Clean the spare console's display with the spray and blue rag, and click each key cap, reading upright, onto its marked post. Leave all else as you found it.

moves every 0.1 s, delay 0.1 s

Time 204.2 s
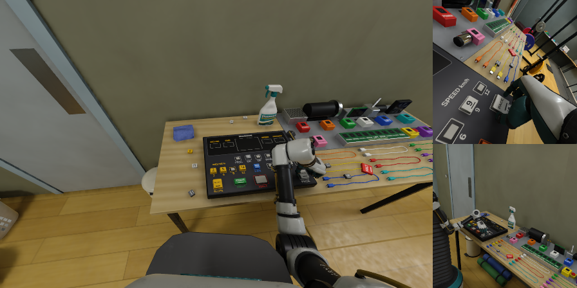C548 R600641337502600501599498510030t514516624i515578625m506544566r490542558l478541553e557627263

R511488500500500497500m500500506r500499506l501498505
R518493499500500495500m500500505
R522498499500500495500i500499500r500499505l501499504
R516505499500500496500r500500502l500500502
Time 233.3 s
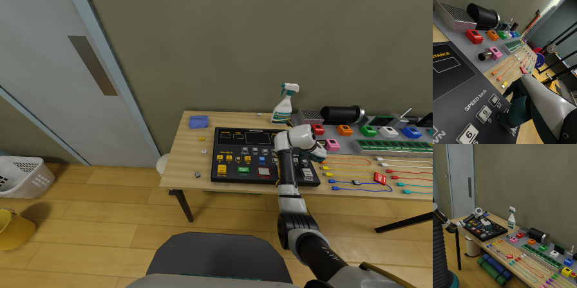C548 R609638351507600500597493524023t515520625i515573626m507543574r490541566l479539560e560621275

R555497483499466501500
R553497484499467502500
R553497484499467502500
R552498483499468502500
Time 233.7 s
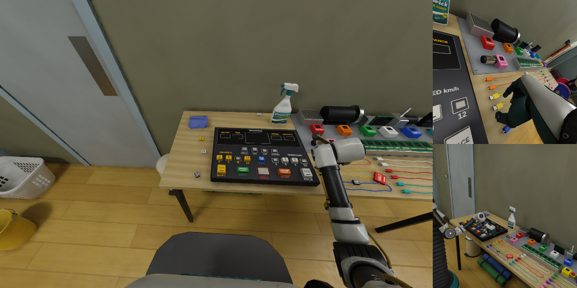C548 R633638344505600500571496570022t515521625i515573626m507543574r490541566l479539560e598613251

R552498483499468502500
R550498484499470502500
R549498485500472502500
R545502487500475502500
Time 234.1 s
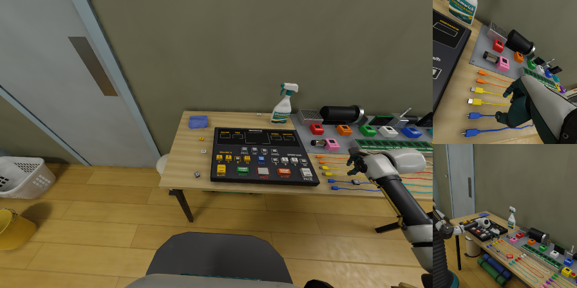C548 R653638338502600500536500593022t515521625i515573626m507543574r490541566l479539560e618590239

R540507489500477502500
R532513491500480501500
R518522494500487501500
R505526497500494500500
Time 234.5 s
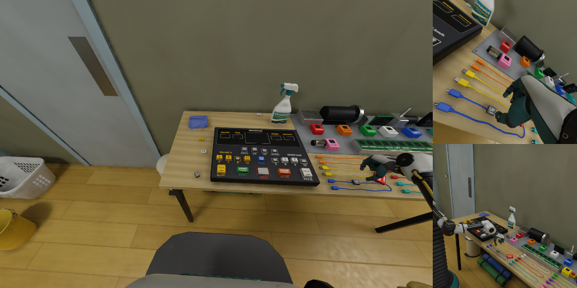C548 R666642335500600500512500599022t515521625i515573626m507543574r490541566l479539560e620587243

R499519498
R498508499
R499502499
hold
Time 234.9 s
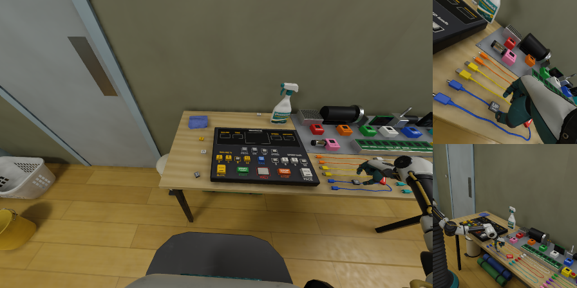C548 R667649334500600500509500600022t515521625i515573626m507543574r490541566l479539560e617591247

hold
R498498499
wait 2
R496508498t500504500i500497500
R494518497t500506500i500494500
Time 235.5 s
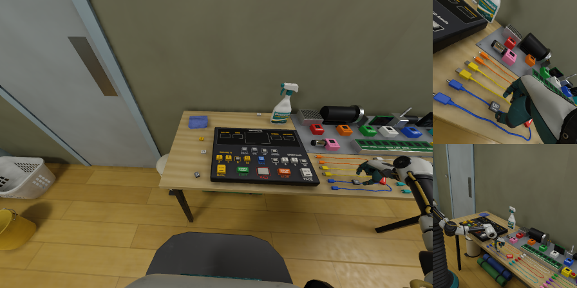C548 R667649334500600500509500600022t515521625i515573626m507543574r490541566l479539560e617591248

R494520497t500506500
R497513499t500506500i500494500
R498506500t500506500i500494500
Rt500505500i500494500
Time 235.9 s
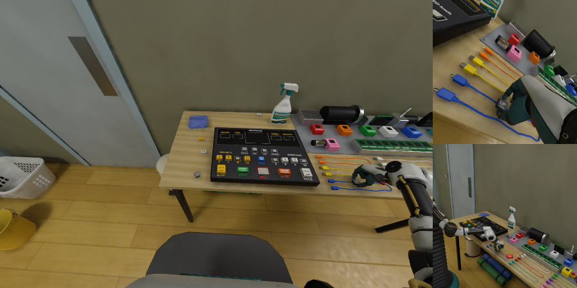C548 R666657334500600500509500600010t515529625i515565626m507543574r490541566l479539560e614595249

Rt500506500i501494500
Rt500505498i501495498
Rt501509497i502491497m500500498r500500498l500500498
Rt501512496i502487496m500500497r500500497
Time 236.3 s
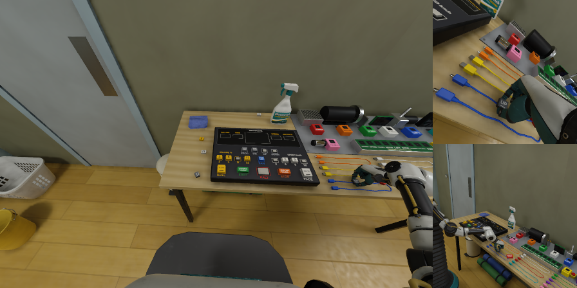C548 R666657334500600500509500600008t515530625i515564626m507543574r490541566l479539560e614595249

Rm500500497l501500497
Rm500500497r500500497
Rm500500497r500500497l501501497
R499498498
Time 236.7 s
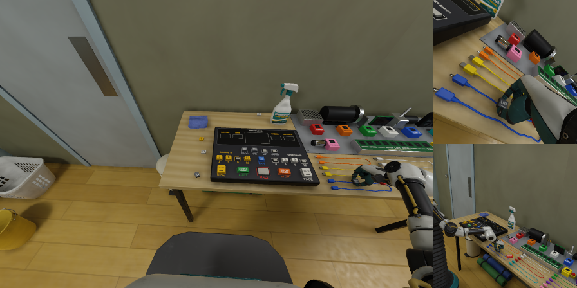C548 R666657334500600500509500600007t515531624i516563626m507544570r490541562l479539556e614595249

R499495498m500500497r500500497l500500498
R499490499m500500497l500500498
R499477500m500500497r499501497l500500498
R496464500
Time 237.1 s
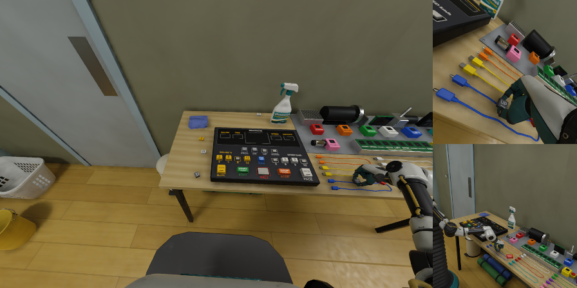C548 R666653334500600500509500600007t515531624i516563626m507544566r490541558l479540553e615593247

R485455504m500501498l500501499
R470455510
R453469517m500501498r500501499l500501499
R441486521
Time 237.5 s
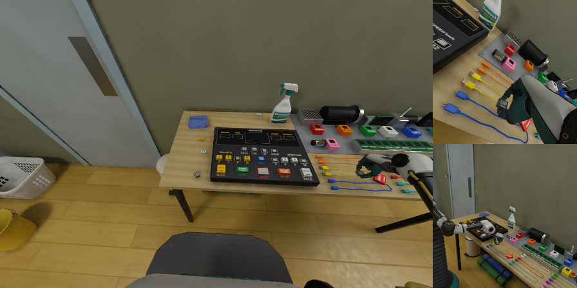C548 R658639337501600500509500600008t515531624i516563626m507545564r490541557l478541552e620587242

R436497523500499501500
R436499525
R436499525
R437499524500499500500
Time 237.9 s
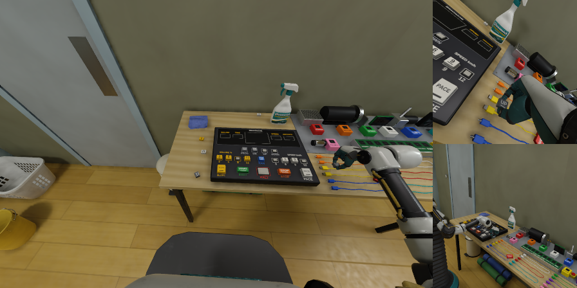C548 R634638346500600500508500600008t515531624i516563626m507545563r490542556l478541551e614596243

R437498524
R436498524500499500500
R436499524500499500500
R437499524
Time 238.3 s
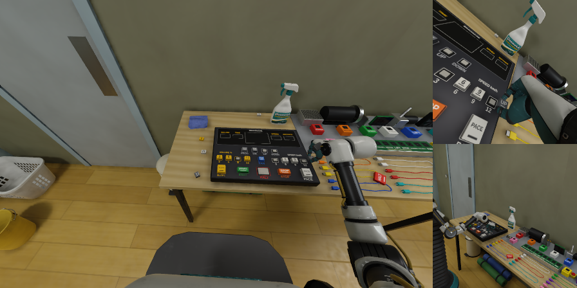C548 R606638357500600500507500600008t515531624i516563626m507545563r490542556l478541551e591616259

R436498524500499500500
R436498523
R437499523500499500500
R439499522500499500500
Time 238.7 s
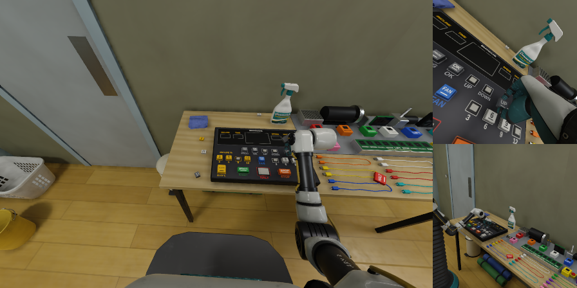C548 R582638366500600500507500600008t515531624i516563626m507545563r490542556l478541551e564622272

R448499518
R461499513500499500500
R477499508
R489500503t502512497r500501499l500501499
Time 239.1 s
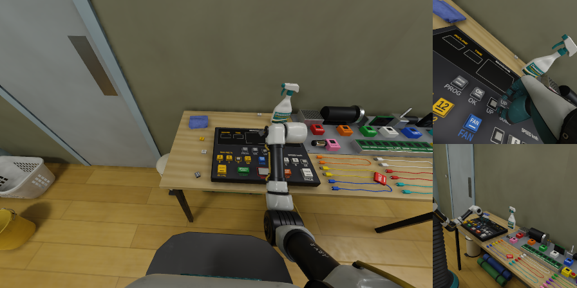C548 R567638372500600500505500600008t515531624i516563626m507545563r490542556l478541551e550621277

R495499501
hold
hold
hold
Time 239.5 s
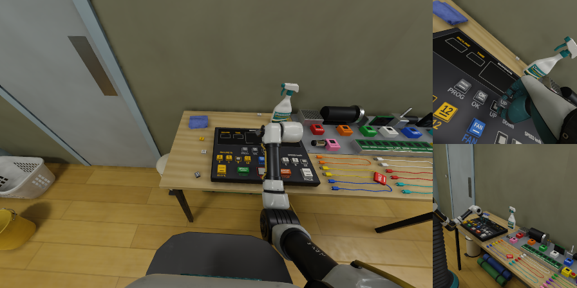C548 R565638373500600500505500600008t516531625i516563626m507545563r490543556l478542551e547620278

hold
R499506498501500499500
R499513497502499498500
R499514497
R499509498
R499504499
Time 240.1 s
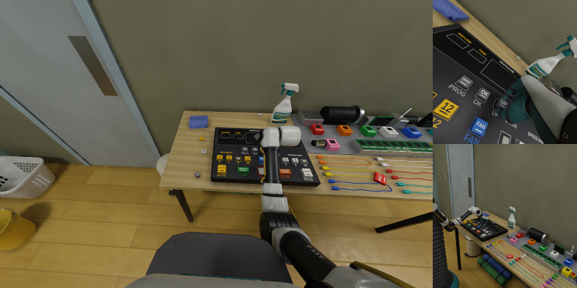C548 R565643372501600501504499600008t516531625i516563626m507545563r490543556l478542551e547622275

R499503499
R499501499
R499500499
hold
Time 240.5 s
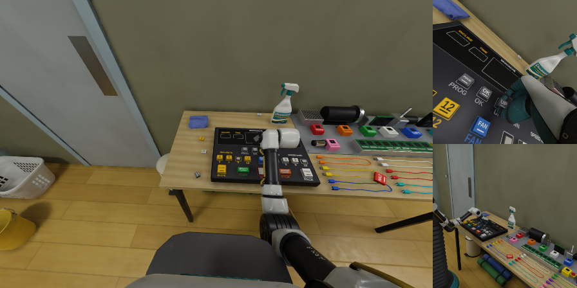C548 R565644372501600501504498600009t516531625i516563626m507545563r490543556l478542551e547622275

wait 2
Rt501506498i501494498
R499498499t500501500i500499500
R499497499t500498500i500502500
R499496499t500496500i500504500
R499490499t500490500i500510500m500499503r500499502l500499501
R499484500501500499500t500479499i500521499m500499507r500497503l501497503
R500484506502500500500t500482500i500517500m500498507r500498506l500499504
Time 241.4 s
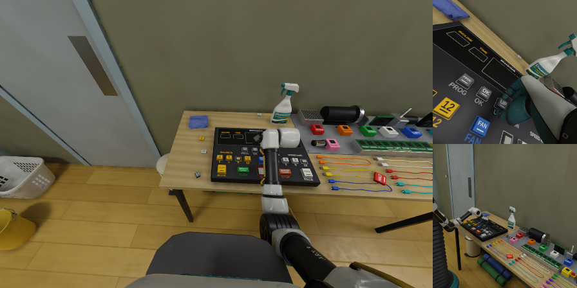C548 R565643372501600501504499600016t516526625i516569626m507545563r490543556l478542551e547622275

R501488512503500500500m499500506r500499504l501498504
R501493513i499502500m499500505l501499505
R501496510502500500500t499499500r500500502
R501497508502500500500m500500502r500500502l500501503
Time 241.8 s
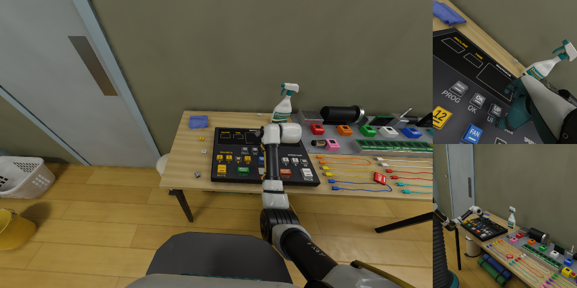C548 R565639377502600504504496600041t516508625i515585626m506543573r490540562l479539557e548620279

R501497507502500500500r500500502l500500502
R500497507502500500500r500500502
R500497507502500500500r500500502
R500498508502500500500r500500502
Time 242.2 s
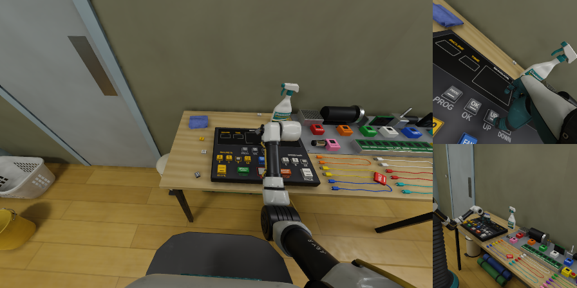C548 R566638380501600506504494600041t515508625i515585626m506543574r490540564l479539559e548619280

R500499507502500500500
R500505504
R500512501501500500500
R499519499
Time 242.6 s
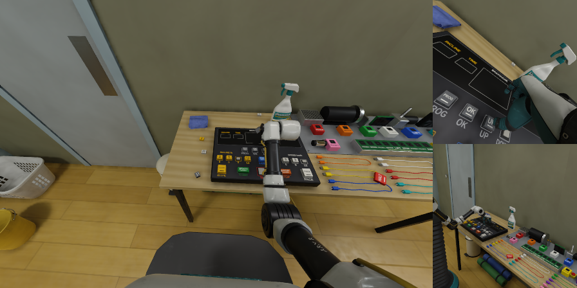C548 R566639383501600508504491600041t515508625i515585626m506543574r490540566l479539560e549618281

R499521498
R498524498
R499523498t500502500
hold
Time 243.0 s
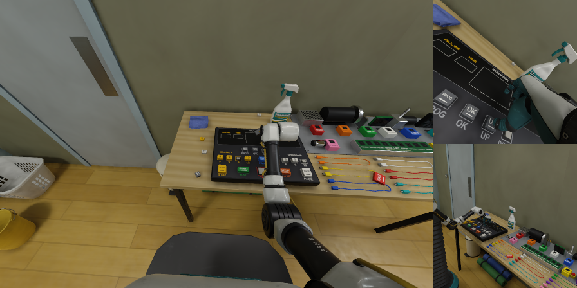C548 R567641385501600509505491599042t514507624i515585626m506543574r490540566l479539560e550618283

Rt501502501
hold
R498519497
R498514497t500504502
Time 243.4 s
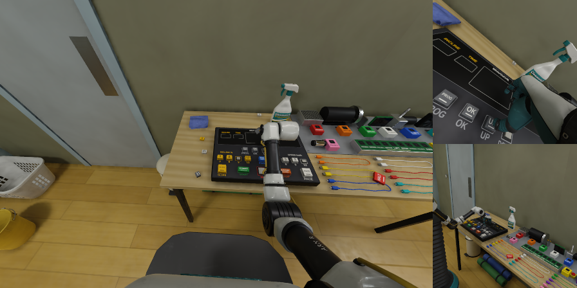C548 R567641385501600507505493600043t515507624i515585626m506543574r490540566l479539560e550617284

R498505498
R498494498
R504488495502496500500t500502500
R515487488502489499500
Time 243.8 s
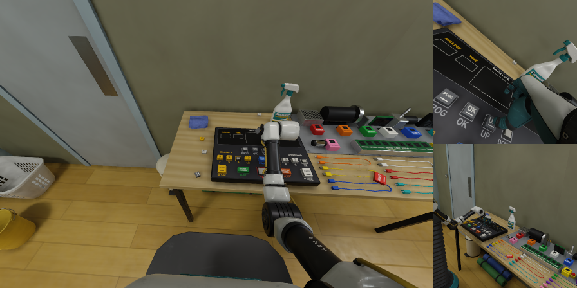C548 R567641383501600507504493600040t515510625i515585626m506543574r490540566l479539560e549618282

R529492479501481499500t500499499
R540496471499475499500t500498500
R547497468498471499500t500498500
R549498466498468499500
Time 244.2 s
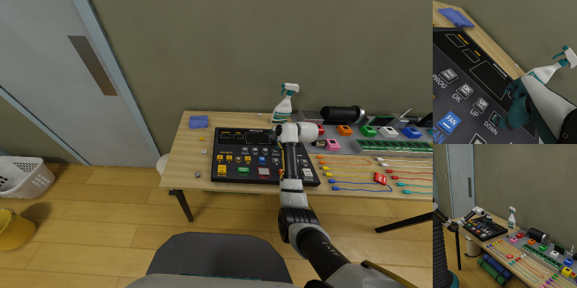C548 R579638374500600507477493597040t515509625i515585626m506543574r490540566l479539560e571618275

R548498467498468499500
R548497466497468499500
R547496466497469499500
R548496467498469499500
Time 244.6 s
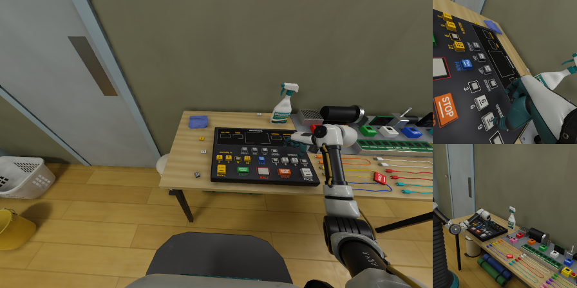C548 R596638363500600504442497581041t515509625i515585626m506543574r490540566l479539560e590611270

R544497470498472499500
R535497475498477500500
R522498483498484500500
R510498491
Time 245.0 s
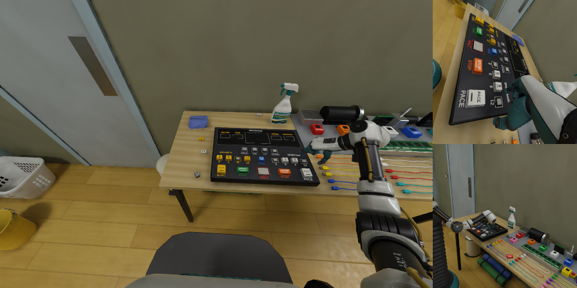C548 R613638351500600501416500554041t515509625i515585626m506543574r490540566l479539560e602600269

hold
hold
hold
B501497499
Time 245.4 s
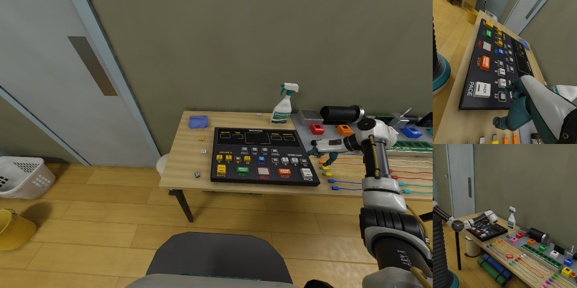C548 R616637349500600500412500548041t515509625i515585626m506543574r490540566l479539560e603598270

B503490496
B507479491
B511467486
B514457482
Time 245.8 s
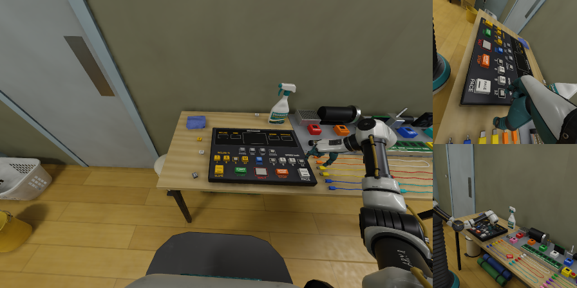C548 R617637349501600500413501548041t515509625i515585626m506543574r490540566l479539560e605598271

B516450479
B518445477
B518442475
B518443475
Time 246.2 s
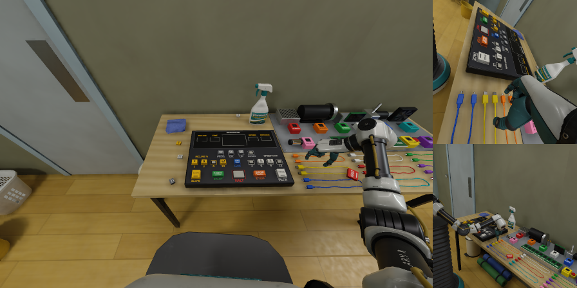C548 R616638349500600500413500549041t515509625i515585626m506543574r490540566l479539560e603598271

B517445476
B516450479
B514457482
B512465485
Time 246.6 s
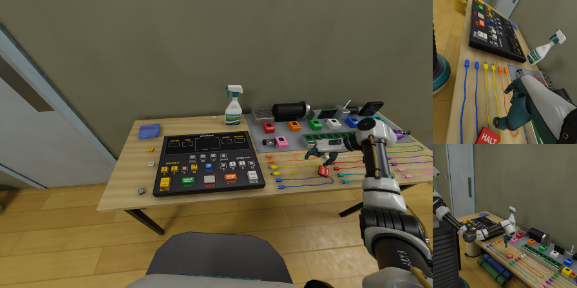C548 R615638349500600500413500549041t515509625i515585626m506543574r490540566l479539560e602598270

B508475489
B504488494
hold
hold
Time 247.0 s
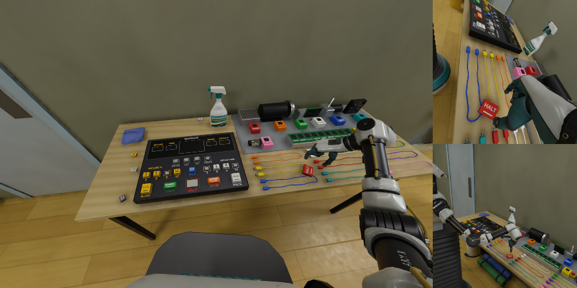C548 R614638349500600500413500548041t515509625i515585626m506543574r490540566l479539560e600599269

hold
hold
hold
hold
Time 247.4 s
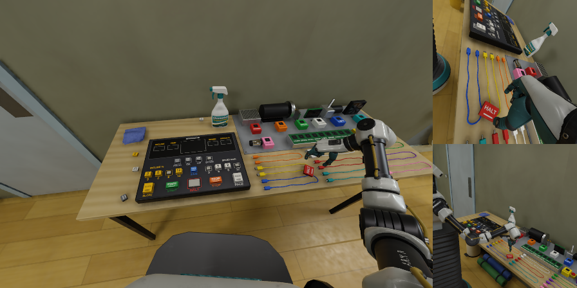C548 R616637349501600500413501549041t515509625i515585626m506543574r490540566l479539560e604598271

hold
hold
hold
hold
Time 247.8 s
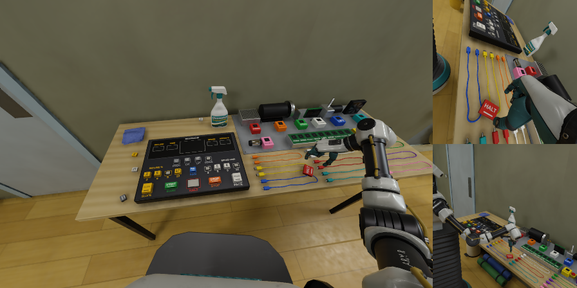C548 R616638349500600500413500549041t515509625i515585626m506543574r490540566l479539560e602598270

hold
R500515499t500503500i500496500
R499531499500499500500
R499541499i500496500
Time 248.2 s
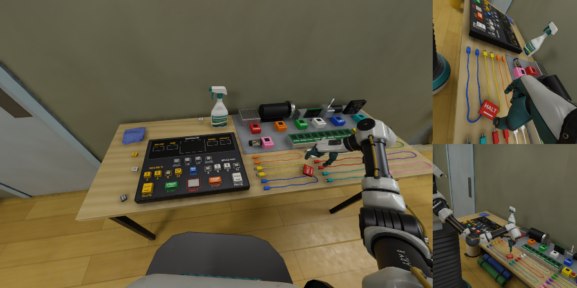C548 R616639349500600500413500549040t515509625i515584626m506543574r490540566l479539560e602599271

R499538500t500503500i500495500
R499529499i500495500
R498517499t500503500i500495500
R499506498t500503500i500494500
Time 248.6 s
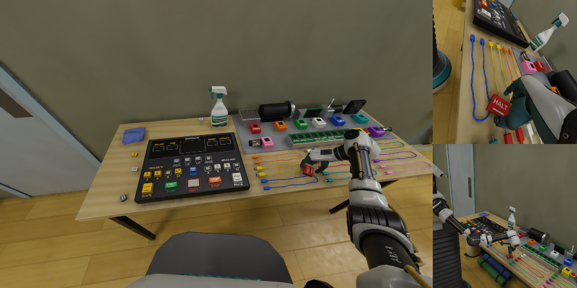C548 R616655349500600500412500548033t515513625i515578626m506543574r490540566l479539560e598602273

Rt500504500i500494500
Rt500504500i500494500
Rt500505500i500493500
Rt500501500i500496500
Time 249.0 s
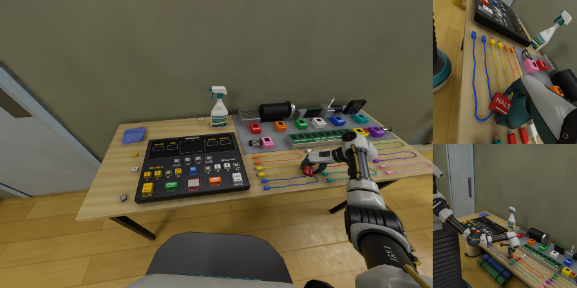C548 R616657349500600500412500548025t515517625i515572626m506543574r490540566l479539560e597602274

Rt500504499i501494499
Rt501509498i502490497m500500498r500500498l500501498
Rt501513498i502487497m500500497r500500497l501500497
Ri501489497m500500497r500500497l501501497
Rt501513498i501488497m500500497r500500497l501501497
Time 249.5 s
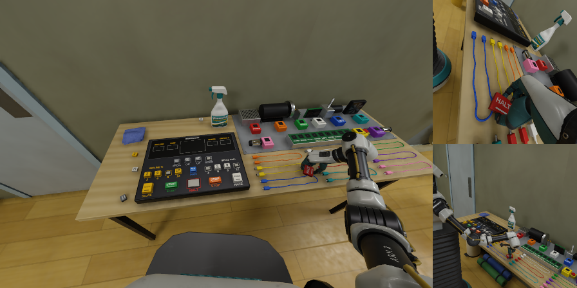C548 R616657349500600500412500548024t515518624i516570625m506543572r490540564l479539558e597602274

R499495499m500500497r500500497
R499489499m500500497r500500497l500500498
R499477499
R498466499500501500500m500500497r500501497l500500498
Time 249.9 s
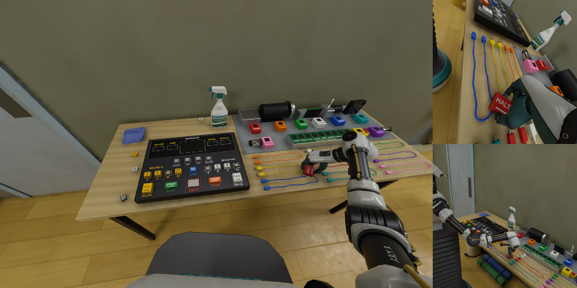C548 R616655349500600500412500548024t515518624i515570625m506543568r490540560l479540554e598602273

R495458496500508500500
R489455492500515500500m500500497l500501498
R483464487500524500500m500501498r499501498
R478477485500531500500
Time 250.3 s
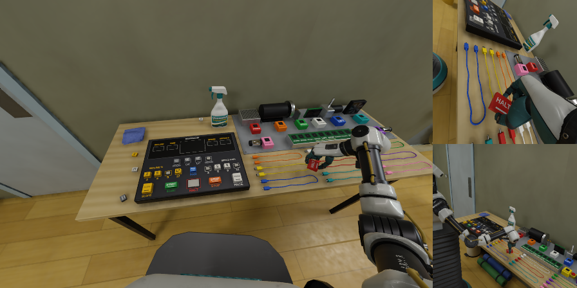C548 R614639347501600500419501559024t515518624i515570625m506543565r490541558l479541552e606601260

R474488483500535501500
R472491483501537501500m500501499r500502499l500501499
R472491483501535501500
R475491486501530501500
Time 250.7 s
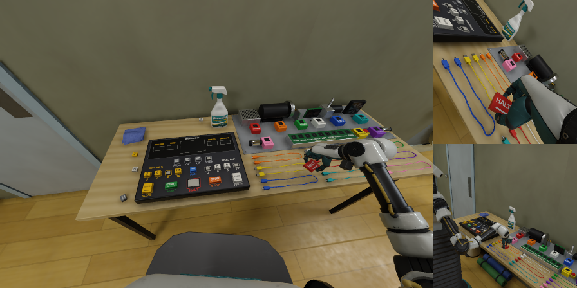C548 R605635342501600499451501587024t515518624i515570625m506545564r490542556l478541551e611600245

R481493490500524501500
R489496495500514501500
hold
hold
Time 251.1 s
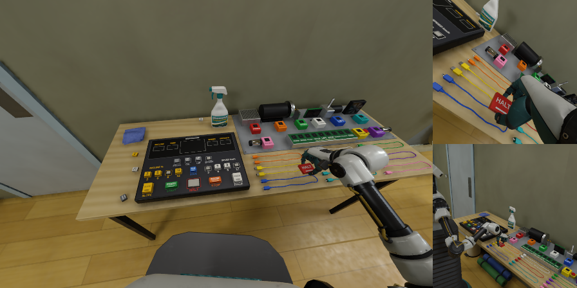C548 R598632338500600500482500598025t515518624i515570625m506545563r490543556l478542551e611602237

hold
hold
hold
R499499501
R499500501
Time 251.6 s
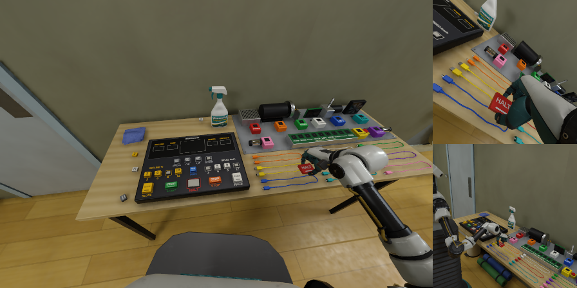C548 R598633338500600500482500598025t515518624i515570625m506545563r490543556l478542551e611602236

hold
hold
hold
B499503502
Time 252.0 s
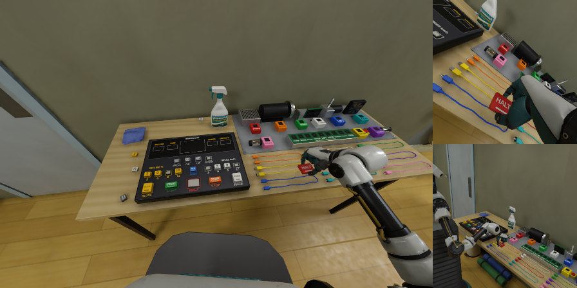C548 R598633338500600500482500598025t515518624i515570625m506545563r490543556l478542551e610603237

B497510507
R497498500 B495520514
B492529520
B489537526
